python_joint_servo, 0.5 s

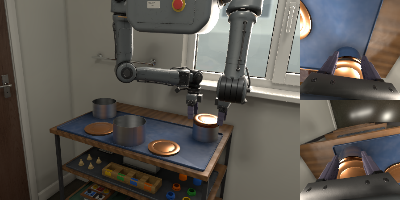R joints -20 2 -5 107 -33 -83 -53, 305 -168 120, 4 6 -100, -100 -2 -5, 62. L joints -4 3 -48 94 17 -86 -58, 302 -15 121, 4 -3 -100, 100 2 4, 62. Torso joints 703. Base. Camera -905 -394 576, 84 45 -29, 48 -88 3
right.servo_j([-0.346, 0.036, -0.088, 1.871, -0.569, -1.455, -0.926])
right.gripper.move(0.062)
left.servo_j([-0.066, 0.060, -0.839, 1.647, 0.298, -1.502, -1.011])
left.gripper.move(0.062)
torso.move(0.703)
base.move(0.000, 0.000, 0.000)

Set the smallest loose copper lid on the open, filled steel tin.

right.servo_j([-0.363, 0.082, -0.136, 1.849, -0.492, -1.356, -0.951])
left.servo_j([-0.076, 0.056, -0.872, 1.617, 0.393, -1.413, -1.073])
